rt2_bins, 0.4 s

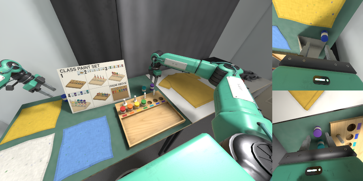R 646 -403 90, 1 1 -100, -100 0 -1, 53. L 757 307 127, 0 -41 -91, 100 -1 0, 54. Base. Camera 134 -33 535, 69 -29 -66, -39 -92 0

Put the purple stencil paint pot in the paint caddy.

0 128 128 128 128 128 128 132 145 119 104 128 128 130 130 128 128 128
